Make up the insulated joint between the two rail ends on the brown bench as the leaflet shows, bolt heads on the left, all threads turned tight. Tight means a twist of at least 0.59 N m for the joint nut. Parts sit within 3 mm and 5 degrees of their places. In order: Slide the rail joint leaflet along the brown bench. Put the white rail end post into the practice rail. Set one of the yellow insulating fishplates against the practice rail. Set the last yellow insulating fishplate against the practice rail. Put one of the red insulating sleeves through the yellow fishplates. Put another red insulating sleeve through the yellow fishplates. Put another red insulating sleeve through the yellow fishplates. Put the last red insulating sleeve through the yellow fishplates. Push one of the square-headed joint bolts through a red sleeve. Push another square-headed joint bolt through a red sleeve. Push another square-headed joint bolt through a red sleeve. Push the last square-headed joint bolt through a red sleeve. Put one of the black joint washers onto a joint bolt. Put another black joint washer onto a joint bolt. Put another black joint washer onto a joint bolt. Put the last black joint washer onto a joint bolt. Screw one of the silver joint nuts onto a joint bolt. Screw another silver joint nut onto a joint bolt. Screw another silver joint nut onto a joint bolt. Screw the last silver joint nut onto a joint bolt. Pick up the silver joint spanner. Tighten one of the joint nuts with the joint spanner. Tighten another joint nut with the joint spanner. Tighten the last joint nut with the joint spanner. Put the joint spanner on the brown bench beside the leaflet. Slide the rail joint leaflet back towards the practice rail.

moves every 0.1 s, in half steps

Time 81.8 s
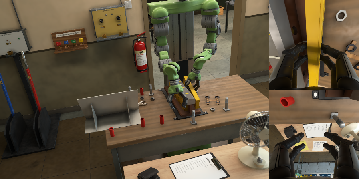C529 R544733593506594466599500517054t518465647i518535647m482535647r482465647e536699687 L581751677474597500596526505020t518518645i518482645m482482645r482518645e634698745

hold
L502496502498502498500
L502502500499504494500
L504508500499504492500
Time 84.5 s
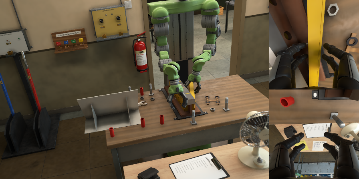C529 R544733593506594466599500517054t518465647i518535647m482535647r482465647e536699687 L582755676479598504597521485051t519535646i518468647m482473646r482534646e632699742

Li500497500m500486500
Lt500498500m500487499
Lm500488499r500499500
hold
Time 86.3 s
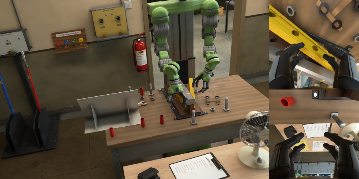C529 R544733593506594466599500517054t518465647i518535647m482535647r482465647e536699687 L594746666459591506538523411054t519535646i518465647m482464647r482535647e631702738

L520522482470568521500
L516532485468566521500
L509544487466564521500
L501552492472548517500
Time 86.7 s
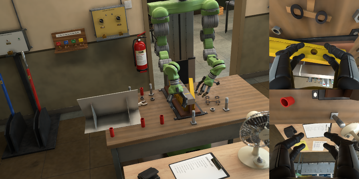C529 R544733593506594466599500517054t518465647i518535647m482535647r482465647e536699687 L596754663448585508492505400054t519535646i518465647m482464647r482535647e631707735

L494556497483524508500
L492544501
L496522502
hold
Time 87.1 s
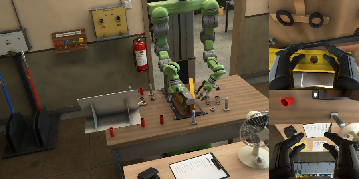C529 R544733593506594466599500517054t518465647i518535647m482535647r482465647e536699687 L595761662447585508486500401054t519535646i518465647m482464647r482535647e631711735

hold
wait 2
L488500503
L475500506
L469500507500498498500
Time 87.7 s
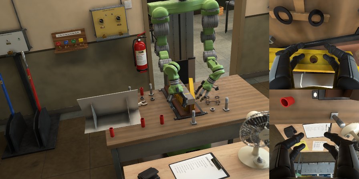C529 R544733593506594466599500517054t518465647i518535647m482535647r482465647e536699687 L593761662447585507486500401054t519535646i518465647m482464647r482535647e631711735

L471498507500494500500
L473498507500490500500
L475498510500488502500
L473498509500486500500
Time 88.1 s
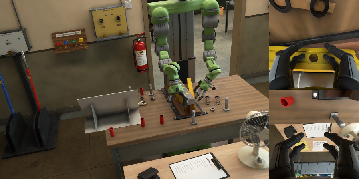C529 R544733593506594466599500517054t518465647i518535647m482535647r482465647e536699687 L588761663447585504492500400054t519535646i518465647m482464646r482535647e631711737

L475500512500486500500
L473500509500484500500m500500501
L473500511500484502500
L473498509500484500500
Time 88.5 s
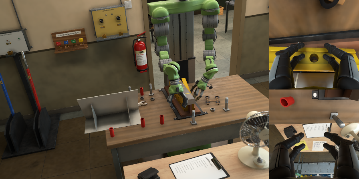C529 R544733593506594466599500517054t518465647i518535647m482535647r482465647e536699687 L584761665447585499502500400054t519535646i518465647m482465647r482535646e631711741

L475498510498486500500
L481498506
L490498503500496502500
L494498501
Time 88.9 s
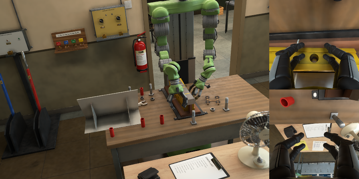C529 R544733593506594466599500517054t518465647i518535647m482535647r482465647e536699687 L581761666448585495509500400054t519535646i518465647m482465647r482535646e632711744

hold
hold
hold
L489498505500496500500m500500499
L483498506500492500500
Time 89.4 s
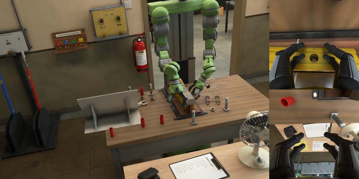C529 R544733593506594466599500517054t518465647i518535647m482535647r482465647e536699687 L581761666448585495509500400054t519535646i518465647m482465647r482535646e632711744

L479498506498490502500
L478498504498492502500
L478498502r500499501
L480498500500498500500
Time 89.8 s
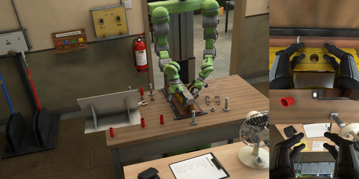C529 R544733593506594466599500517054t518465647i518535647m482535647r482465647e536699687 L578761667448585491516500401054t519535646i518465647m482465646r482535646e633711746

L482498500m500500501
hold
Lm500499501
hold
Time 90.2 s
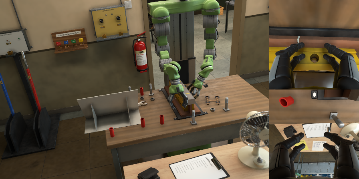C529 R545733593506594466599500517054t518465647i518535647m482535647r482465647e536699687 L578761667449585491517500401054t519535646i518465647m482466646r482536647e633711746

hold
L482498498500502502500m500498501r500498501
hold
hold
R488494501 L506480501t500495500i500505500m500504501r500494500
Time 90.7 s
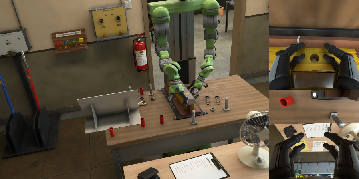C529 R545733593506594466599500517054t518465647i518535647m482535647r482465647e536699687 L578761667448585491517500401053t519535646i518465647m482466646r482536647e633711746

R482488500 L524458502504496502500
R478482500 L519428496514478505500t500499500i500502499m500502499r500498499
R480478500 L497402486523456510500t500493499i500511498m500511498r500490498
R480474498 L482390478533440513500t500499500i500501500m500501500r500499500
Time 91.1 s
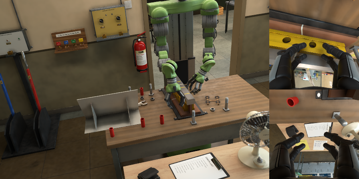C529 R540729593506594466599499517054t518465647i518535647m482535647r482465647e534698686 L579745665446583489537512408039t519528646i518473646m482473646r482527646e632708746

R476472498 L474396475539434516500
R472470497 L463408468540432520500
R466470497502500500500 L453428463540432520500
R464468498 L446446456542434520500
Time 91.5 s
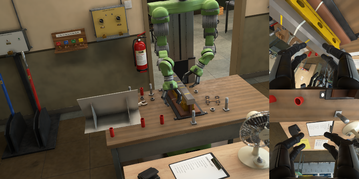C529 R534724592506594467599499517054t518465647i518535647m482535647r482465647e533695684 L571728658441580485570541442043t519530646i518471647m482470647r482529647e630702739

R466466499 L443462452542434520500
R470468499 L443478450542434522500
R470468497 L443488452542434524500
R470466497502500502500 L443496450544434525500
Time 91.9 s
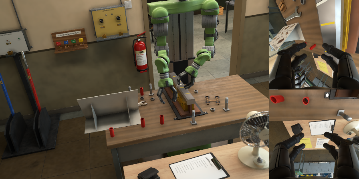C529 R527717591506594467599500517054t518465647i518535647m482535647r482465647e530692681 L559724647437576481578563493043t519530646i518470647m482470647r482530647e627699729

R468466499 L443498450544436525500
R468466499 L443500450546438527500
R468466497 L443500450546438527500
R470468497 L443500450545438529500
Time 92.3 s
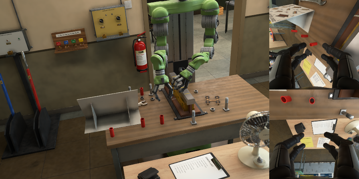C529 R521711590506595468599500517054t518465647i518535647m482535647r482465647e527687678 L547724636434571477557568546043t519530646i518470647m482470647r482530647e622696720

R470466499502500500500 L443500450545440529500
R470468499 L443502450547442529500
R468466499 L441500446549442531500
R468468499 L437504443549442531500
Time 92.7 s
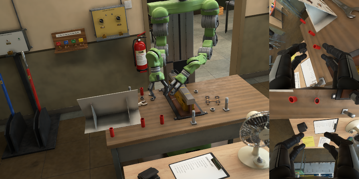C529 R514704589506595469598500517054t518465647i518535647m482535647r482465647e524682675 L534724625430566473517553583043t519530646i518470647m482470647r482530647e615693711

R470466499 L433508443549444531500
R472468499 L433526443549444533500
R476470500 L437548443549446533500
R480478500502502502500 L447576450547450533500
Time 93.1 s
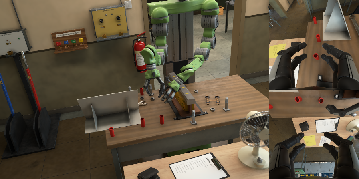C529 R508699588506595469599500517054t518465647i518535647m482535647r482465647e521678673 L520730613427560468474519595043t519530646i518470647m482470647r482530647e607689700

R486480501 L456590459541458528500
R490484501 L474590477526472519500
R490484501 L491570489
L502542500
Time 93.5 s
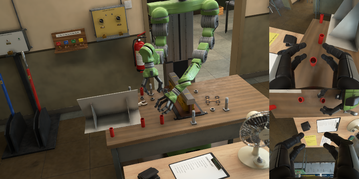C529 R505696588505595470599500517054t518465647i518535647m482535647r482465647e520675672 L514747608426558466458499591043t519530646i518470647m482470647r482530647e601690693

R500494504
hold
hold
hold
hold
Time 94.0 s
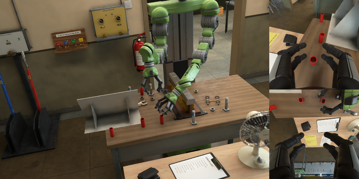C529 R505696588505595470599500516054t518465647i518535647m482535647r482465647e520674672 L515747608426557466458500591043t519530646i518470647m482470647r482530647e601691693

hold
R504498504
R506496505 L504498502
hold
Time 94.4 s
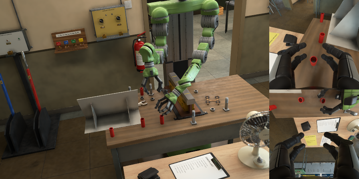C529 R506696588505595470599500516054t518465647i518535647m482535647r482465647e520675672 L515748608426557466458500591043t519530646i518470647m482470647r482530647e601691693

hold
hold
L504514502
L506530503
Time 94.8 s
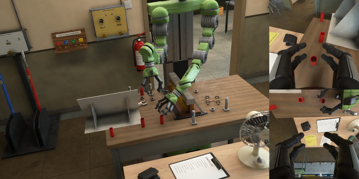C529 R506696588505595470599500516054t518465647i518535647m482535647r482465647e520674672 L515750608426557466458500591043t519530646i518470647m482470647r482530647e601691692

L506536505
L504530504
L504524504
L504522502
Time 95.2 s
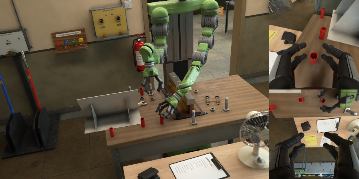C529 R506696588505595470599500516054t518465647i518535647m482535647r482465647e520674672 L516756608426557466458500591043t519530646i518470647m482470647r482530647e601693691

hold
hold
L502498504
L502498504
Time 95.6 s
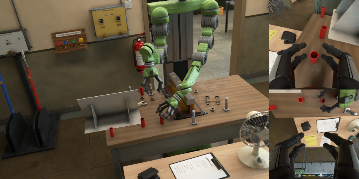C529 R506696588505595470599500516054t518465647i518535647m482535647r482465647e520674672 L516757608426557466458500591043t519530646i518470647m482470647r482530647e600693691

hold
hold
hold
L502496502
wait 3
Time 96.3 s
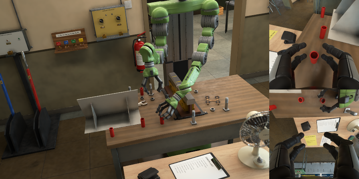C529 R506696588505595470599500516054t518465647i518535647m482535647r482465647e520674672 L516757608426557466458500591043t519530646i518470647m482470647r482530647e600693691

Lm500511501r500489501
Lm500519494r500481494
Lm500519494r500481494
Lm500519493r500481493
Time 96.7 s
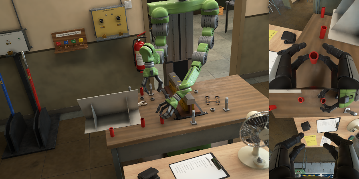C529 R506696588505595470599500516054t518465647i518535647m482535647r482465647e520674672 L516757608426557466458500591043t519530646i518470647m482480645r482519645e600693691

Lm500518492r500482492
hold
Lm500518492
hold
hold
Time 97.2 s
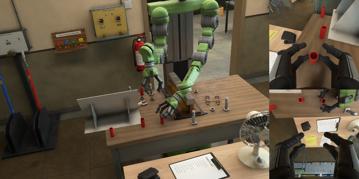C529 R506696588505595470599500516054t518465647i518535647m482535647r482465647e520674672 L516757608426557466458500591043t519530646i518470647m482481645r482518644e600693691

L504466504
L508432505498502498500
L521400510485514490500
L536390518470528481500
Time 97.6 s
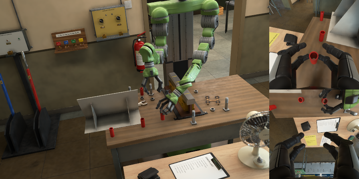C529 R506696588505595470599500516054t518465647i518535647m482535647r482465647e520674672 L517746608426558466461505592043t519530646i518470647m482481645r482518644e603691694

L552388525459542472500
L563400528453548467500
L577426532449554465500
L585452537449556465500
